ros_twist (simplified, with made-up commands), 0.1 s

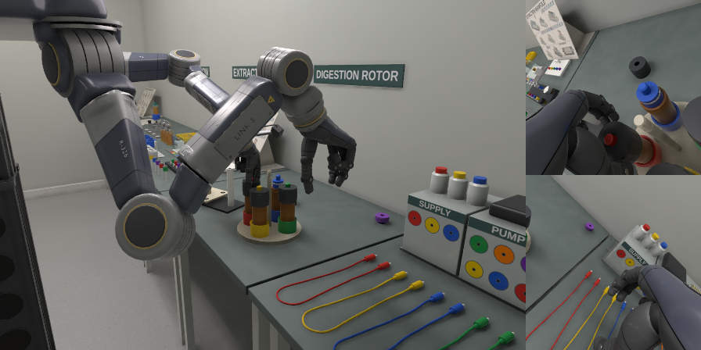R 452 -381 1033, 0 0 -100, 99 15 0, 57, tips 15 10 124, 24 83 125, 6 83 125, -10 40 66, -21 39 60. L 499 -5 920, -1 -1 -100, -64 -77 1, 57, tips 15 -10 124, 24 -82 125, 6 -83 125, -10 -40 64, -21 -39 59. Base. Camera 26 -891 1245, 48 83 -29, 87 -50 -1

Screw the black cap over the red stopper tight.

right_twist: {linear: {x: 0.000, y: 0.000, z: 0.000}, angular: {x: 0.00, y: 0.00, z: 0.00}}
right_gripper: {position: 0.057}
right_thumb: {thumb_x: 0.000, thumb_y: 0.000, thumb_z: 0.000}
right_index: {index_x: 0.000, index_y: 0.000, index_z: 0.000}
right_middle: {middle_x: 0.000, middle_y: 0.000, middle_z: 0.000}
right_ring: {ring_x: 0.000, ring_y: 0.000, ring_z: 0.000}
right_little: {little_x: 0.000, little_y: 0.000, little_z: 0.000}
left_twist: {linear: {x: 0.001, y: -0.005, z: 0.000}, angular: {x: -0.02, y: 0.00, z: 2.03}}
left_gripper: {position: 0.055}
left_thumb: {thumb_x: 0.001, thumb_y: -0.031, thumb_z: 0.000}
left_index: {index_x: 0.000, index_y: 0.017, index_z: 0.000}
left_middle: {middle_x: 0.000, middle_y: 0.026, middle_z: 0.000}
left_ring: {ring_x: 0.000, ring_y: 0.000, ring_z: 0.000}
left_little: {little_x: 0.000, little_y: 0.000, little_z: 0.000}
cmd_vel: {linear: {x: 0.000, y: 0.000}, angular: {z: 0.00}}
